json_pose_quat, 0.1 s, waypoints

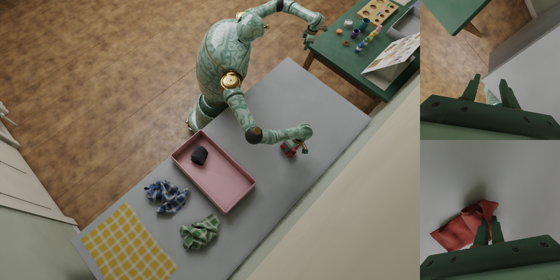R 498 -436 838, -15 -15 -98, -71 -67 22, 8. L 536 305 930, -1 0 -100, 7 -100 0, 42. Base. Camera 157 -1112 2322, -8 40 -91, 98 19 0
{"right": {"position": [0.498, -0.436, 0.838], "rotation": [0.102, 0.912, -0.396, -0.041], "gripper": 0.008}, "left": {"position": [0.536, 0.305, 0.930], "rotation": [0.001, 0.999, 0.035, -0.003], "gripper": 0.042}, "base": [0.000, 0.000, 0.000]}

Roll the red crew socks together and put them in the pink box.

{"right": {"position": [0.504, -0.426, 0.841], "rotation": [0.210, 0.900, -0.373, -0.083]}, "left": {"position": [0.536, 0.305, 0.929], "rotation": [0.002, 0.999, 0.035, -0.003]}}
